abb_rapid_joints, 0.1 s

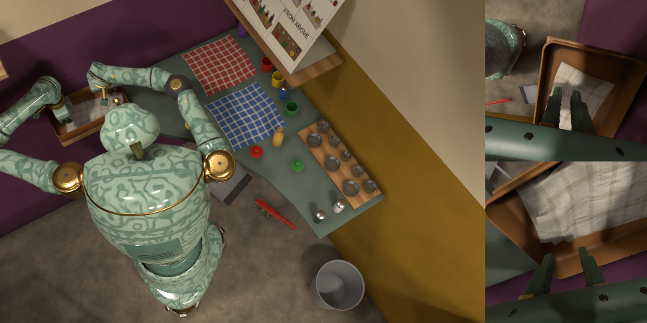R joints 119 -16 -98 62 -119 90 -139, 571 171 64, 35 11 -93, -22 98 4, 38. L joints 108 71 -76 125 142 -127 33, 441 319 77, 5 2 -100, 91 40 5, 15. Torso joints 182. Base. Camera -414 -213 1451, 40 -8 -91, -12 -99 3
T_ROB_R: MoveAbsJ [119.3,-16.2,-97.9,62.1,-118.9,89.6,-138.6], vmax, fine, tool0;
T_ROB_R: g_MoveTo 37.9;
T_ROB_L: MoveAbsJ [108.0,71.4,-76.0,125.4,141.7,-127.0,33.2], vmax, fine, tool0;
T_ROB_L: g_MoveTo 14.8;
Set_torso [181.8];
Set_base [0.0,0.0,0.0];

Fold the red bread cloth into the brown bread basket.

T_ROB_R: MoveAbsJ [121.3,-14.6,-96.5,64.4,-117.4,93.7,-132.6], vmax, fine, tool0;
T_ROB_R: g_MoveTo 40.9;
T_ROB_L: MoveAbsJ [110.5,69.9,-76.7,124.4,145.1,-129.1,35.6], vmax, fine, tool0;
T_ROB_L: g_MoveTo 18.4;
Set_base [0.1,0.0,0.0];
